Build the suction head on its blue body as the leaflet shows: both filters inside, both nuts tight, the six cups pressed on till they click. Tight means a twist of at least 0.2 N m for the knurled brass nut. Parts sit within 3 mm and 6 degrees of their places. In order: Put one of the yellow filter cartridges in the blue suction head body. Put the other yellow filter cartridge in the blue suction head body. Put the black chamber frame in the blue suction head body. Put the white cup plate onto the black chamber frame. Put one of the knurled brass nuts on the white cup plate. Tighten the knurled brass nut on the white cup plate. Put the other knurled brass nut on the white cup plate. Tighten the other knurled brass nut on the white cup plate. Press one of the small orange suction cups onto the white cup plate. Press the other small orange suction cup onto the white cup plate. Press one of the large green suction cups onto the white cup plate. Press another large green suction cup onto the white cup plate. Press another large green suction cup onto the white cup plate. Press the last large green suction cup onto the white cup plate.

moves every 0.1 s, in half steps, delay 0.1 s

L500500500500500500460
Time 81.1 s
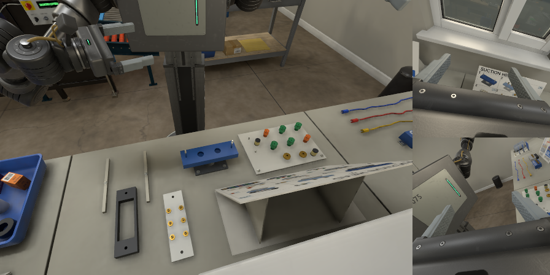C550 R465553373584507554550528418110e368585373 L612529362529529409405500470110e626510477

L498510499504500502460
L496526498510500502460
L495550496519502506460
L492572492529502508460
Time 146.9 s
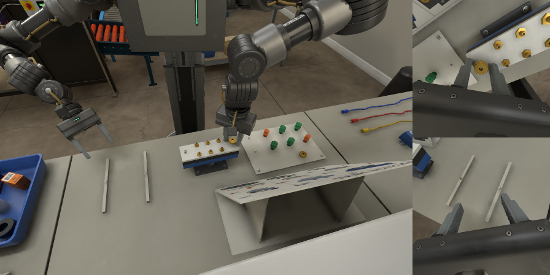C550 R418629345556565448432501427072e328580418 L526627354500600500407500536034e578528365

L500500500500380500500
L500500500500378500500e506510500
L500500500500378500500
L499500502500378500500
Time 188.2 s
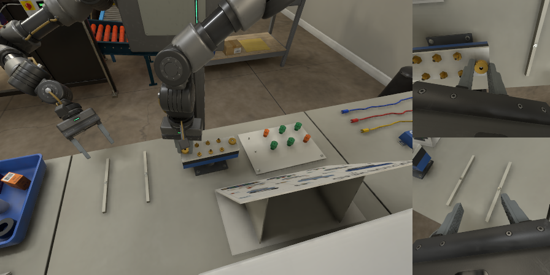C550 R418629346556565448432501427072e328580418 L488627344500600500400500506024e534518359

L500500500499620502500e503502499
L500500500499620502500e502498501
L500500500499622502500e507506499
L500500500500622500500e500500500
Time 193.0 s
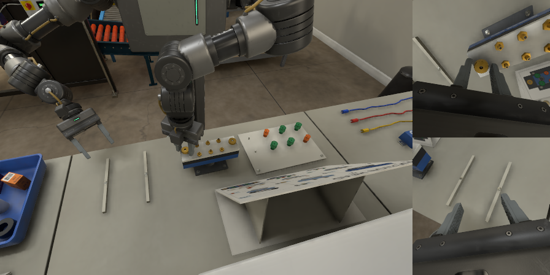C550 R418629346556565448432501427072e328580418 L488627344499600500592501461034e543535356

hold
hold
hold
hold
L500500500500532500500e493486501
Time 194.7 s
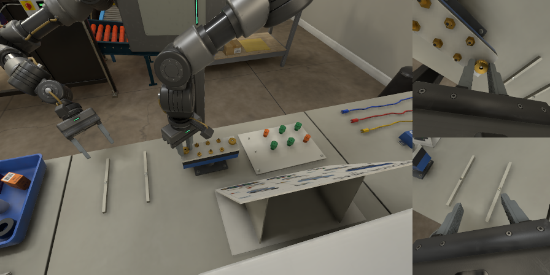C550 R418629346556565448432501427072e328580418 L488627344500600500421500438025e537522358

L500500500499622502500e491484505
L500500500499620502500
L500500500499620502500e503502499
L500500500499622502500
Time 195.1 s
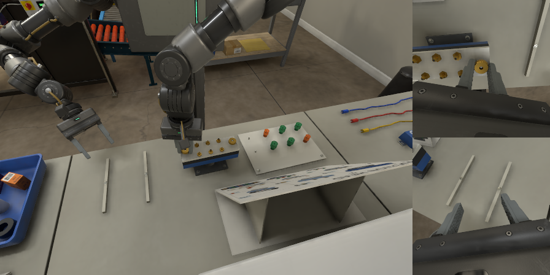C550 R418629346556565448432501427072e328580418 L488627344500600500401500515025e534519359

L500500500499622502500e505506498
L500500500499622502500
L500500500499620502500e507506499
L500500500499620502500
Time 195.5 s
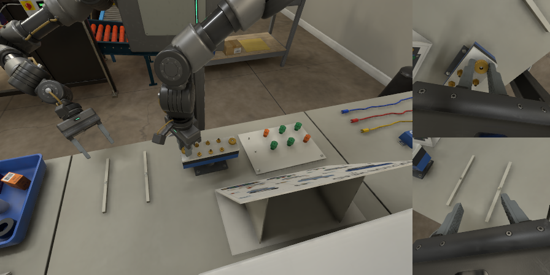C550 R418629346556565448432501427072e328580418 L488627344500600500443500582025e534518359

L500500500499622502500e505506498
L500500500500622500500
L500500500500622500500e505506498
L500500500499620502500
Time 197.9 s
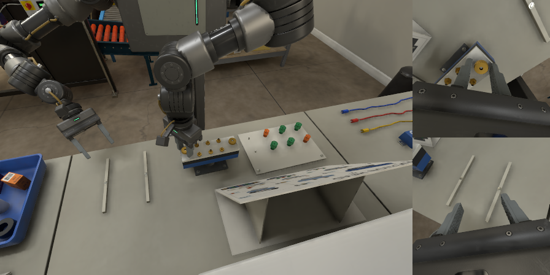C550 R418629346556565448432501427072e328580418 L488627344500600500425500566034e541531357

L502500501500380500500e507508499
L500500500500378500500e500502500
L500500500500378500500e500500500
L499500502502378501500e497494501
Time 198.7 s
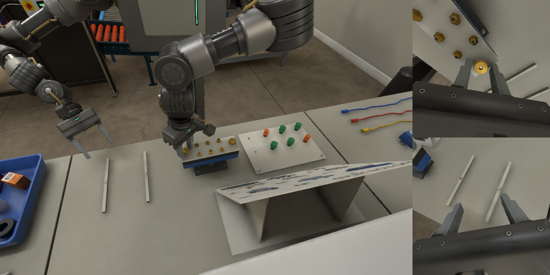C550 R418629346556565448432501427072e328580418 L488627344499600500438499422034e543534356

L502500501502380501500e500502500
L500498500502378501500e500500500
L500500500502378501500e500500500
L500500500500378500500
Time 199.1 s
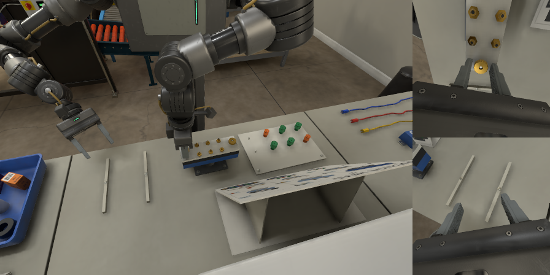C550 R418629346556565448432501427072e328580418 L488627344499600500524500403034e542533356

L500500500500380500500e500500500
L499500502500392500500e497494501
L500498500502410501500
L502500501502444501500
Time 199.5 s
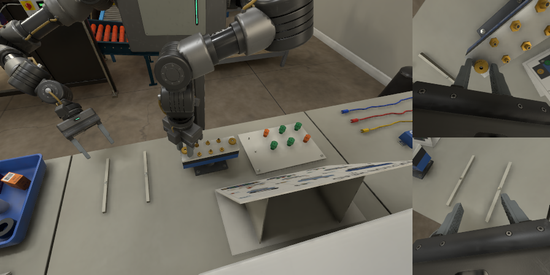C550 R418629346556565448432501427072e328580418 L488627344500600500584500446034e542533356

L503500499500474500500
hold
L499500502500500500466
hold
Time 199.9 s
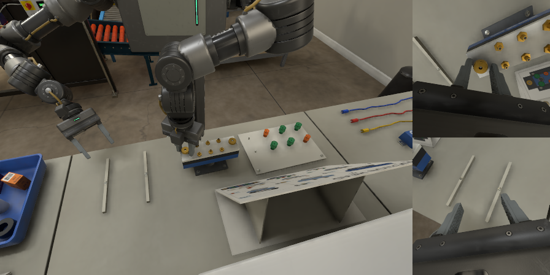C550 R418629345556565448432501427072e328580418 L488627344499600500592500462034e543534356

hold
hold
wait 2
L500500500500532500500
L500500500500566500500
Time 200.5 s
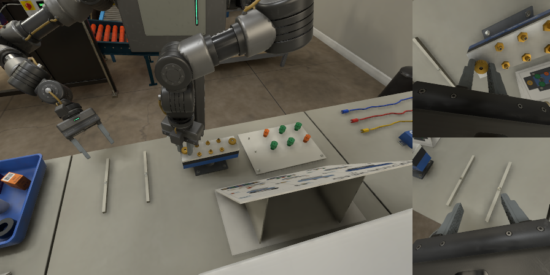C550 R418629346556565448432501427072e328580418 L488627344499600500592501461024e543535356

L500500500500596500500e490474502
L500500500500612500500
L500500500500620500500
L500500500497620501500
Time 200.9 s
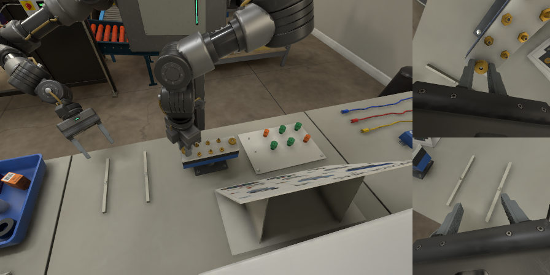C550 R418629346556565448432501427072e328580418 L488627344500600501557501418024e541531357

L500500500497622501500e487470505
L500500500498622499500
L500500500498620499500
L500500500500622500500e484472506
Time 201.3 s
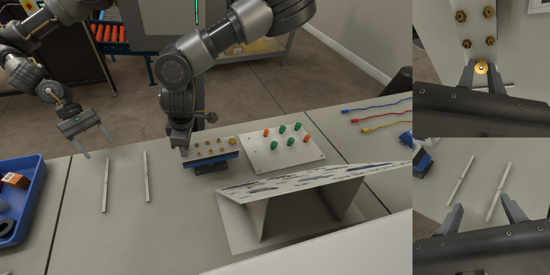C550 R418629346556565448432501427072e328580418 L488627344499600500481500402024e539526357

L500500500500622500500
L500500500499622502500
L500500500499622502500
L500500500497622501500e494488504
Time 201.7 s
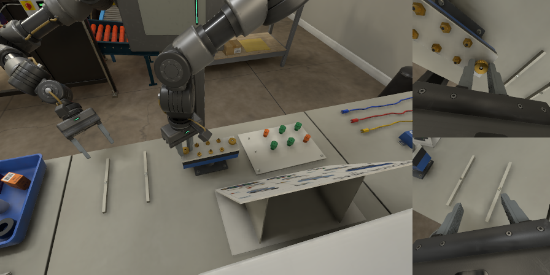C550 R418629346556565448432501427072e328580418 L488627344500600501415500447024e536521359

L500500500497622501500e497498501
L500500500499620502500e502498501
L500500500500620500500e503502499
L500500500500622500500
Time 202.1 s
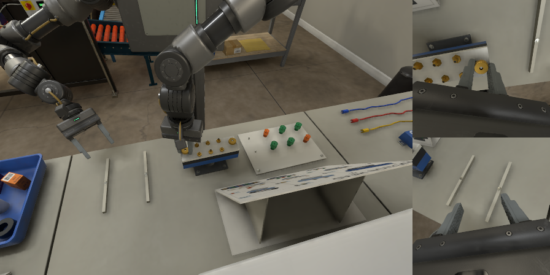C550 R418629346556565448432501427072e328580418 L488627344500600500403500525024e535519359

L500500500500620500500e503502499
L500500500499624502500
L500500500499622502500e507504499
L500500500499622502500e502498501
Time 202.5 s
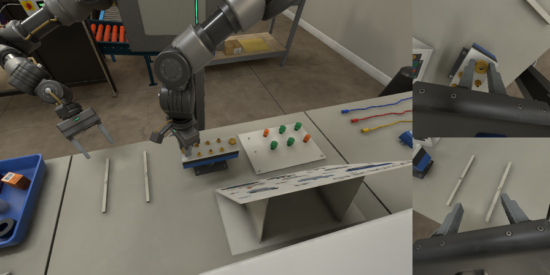C550 R418629346556565448432501427072e328580418 L488627344500600500452500588024e534519359

L500500500500622500500e503504499
L500500500498622499500e496500500
L500500500498620499500e503502499
L500500500499618502500
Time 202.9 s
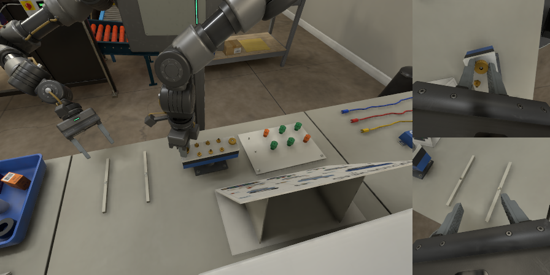C550 R418629346556565448432501427072e328580418 L488628344500600500531500595024e534519359

L500500500499610502500
L500500500499590502510
L500500500500556500500
hold
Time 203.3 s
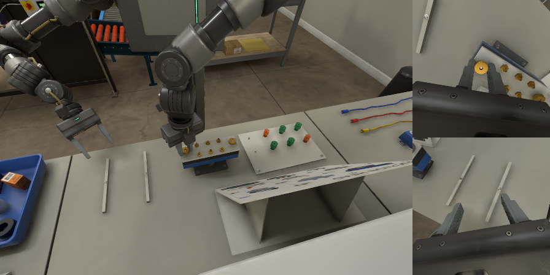C550 R418629346556565448432501427072e328580418 L488628344499600500586500551024e533517360

hold
L502500501500494500500
L502500501500468500500
L500500500500436500500
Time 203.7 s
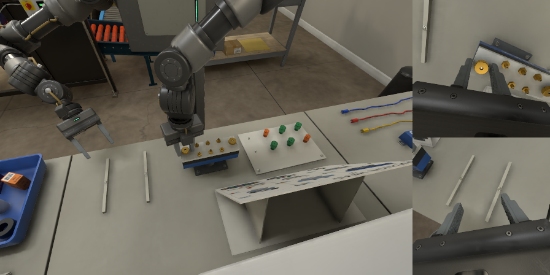C550 R418629346556565448432501427072e328580418 L488628344500600501591500542034e532517360

L498500499500406500500
L500500500500390500500
L502500501500382500500
L502500501500380500500
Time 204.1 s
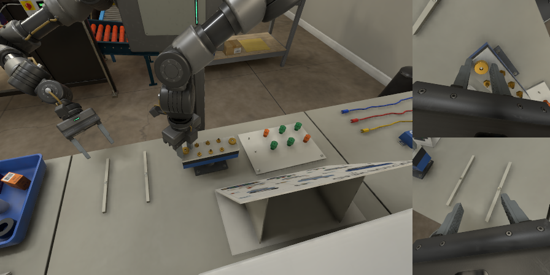C550 R418629346556565448432501427072e328580418 L487628344499600501555500584034e535520359

L500500500500378500500
L500500500500378500500
L500500500501378498500
L500500500501378498500
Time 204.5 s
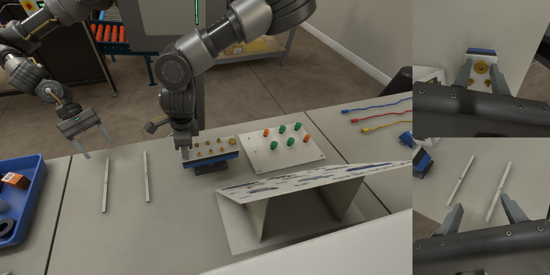C550 R418629346556565448432501427072e328580418 L488628344499600500488500599034e539526357

L500500500500380500500
L500500500500380500500e512524497
L500500500500378500500
L500500500500380500500
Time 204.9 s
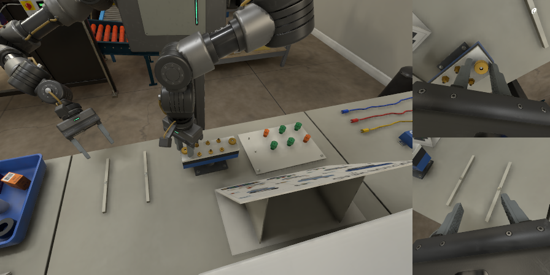C550 R418629346556565448432501427072e328580418 L488628344499600500414499550034e542532357

L500500500500378500500e503506499
L500500500502378501500
L500498500500378500500e493492501
L501500503501380498500e500496500
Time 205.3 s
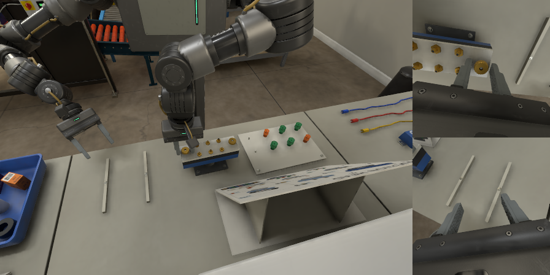C550 R418629345556565448432501427072e328580418 L488627344499600500404499472034e543534356

L499500502501380498500e496496500
L500500500502378501500e500498500
L500500500502378501500
L503498499500380500500e497496501
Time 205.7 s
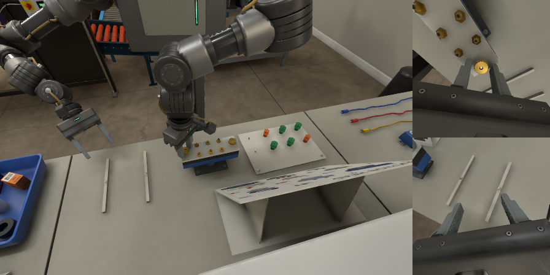C550 R418629346556565448432501427072e328580418 L488628344500600500445500416034e542534356

L502502501500380500500e500502500
L500500500500380500500e497492501
L499500502502378501500e500500500
L500500500502382501500
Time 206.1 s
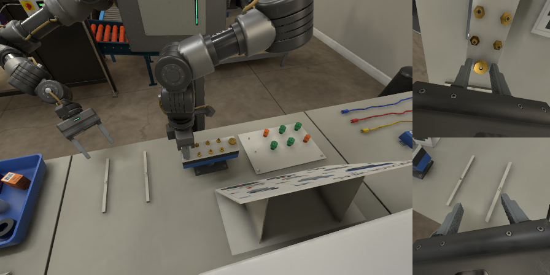C550 R418629346556565448432501427072e328580418 L488628344499600500533500406034e542534356

L500500500500392500500
L502500501500410500500e500506500
L500500500500446500500
L500498500500476500500
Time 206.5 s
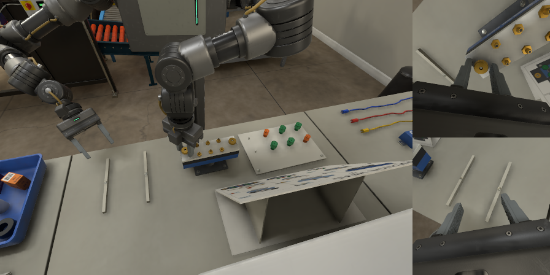C550 R418629345556565448432501427072e328580418 L488628344499600500587500451034e543536356

hold
L500500500500500500466
hold
hold
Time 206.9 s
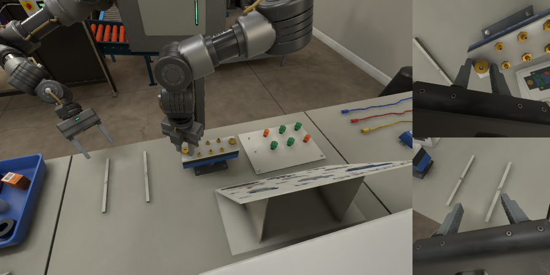C550 R418629346556565448432501427072e328580418 L488627344499600500592500461034e543535356

hold
hold
hold
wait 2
L502498501500532500500
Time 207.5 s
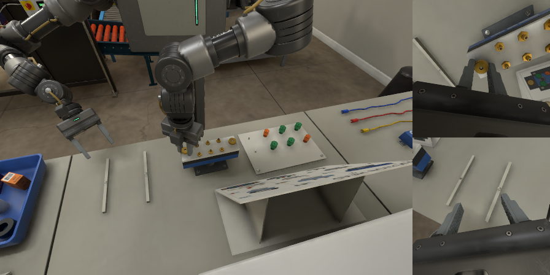C550 R418629346556565448432501427072e328580418 L488628344499600500592501460024e543535356

L502498501500566500500
L502498501500596500500e490476502
L502498501500610500500
L502498501500618500500
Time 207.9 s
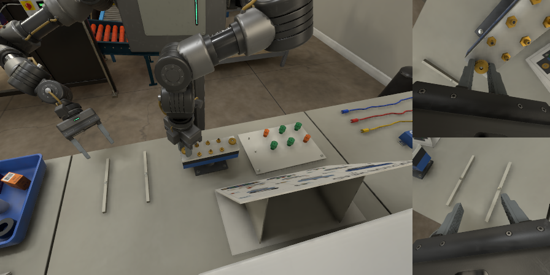C550 R418629345556565448432501427072e328580418 L488628344499600500565501424024e542533356

L502498501500620500500e490472504
L502498501498618499500
L502498501498620499500
L502500501498620499500e482472506
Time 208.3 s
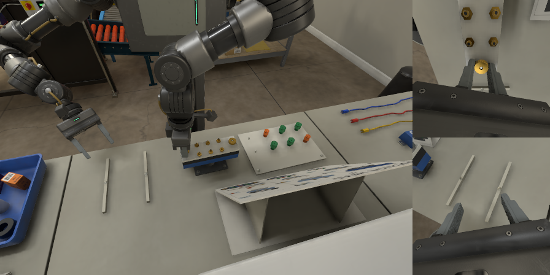C550 R418629346556565448432501427072e328580418 L487628344499600500491500400024e540528357

L503500499498620499500
L503500499498618499500
L501500498500618500500e486470507
L501500498500620500500
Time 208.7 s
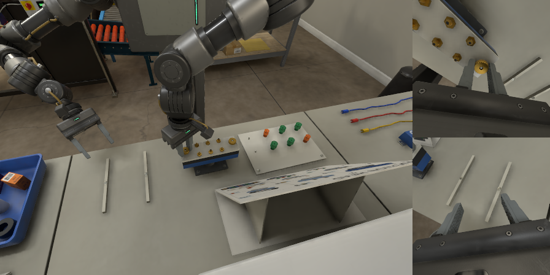C550 R418629346556564448432501427072e328580418 L488628344500600500422500437024e537523358

L501500498499620502500
L501500498497620501500e494488504
L501500498497620501500e502498501
L501500498497620501500e503502499
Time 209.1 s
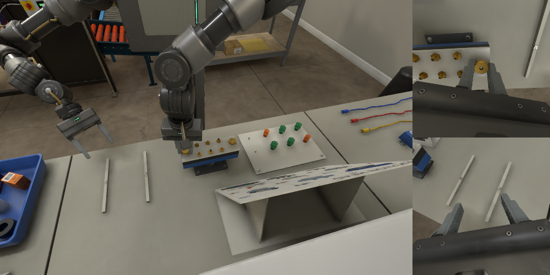C550 R418629346556565448432501427072e328580418 L488628344500600500401500512024e534519359

L501500498500620500500e503502499
L501500498500620500500e500500500
L500500500500620500500e503502499
L500500500499620502500
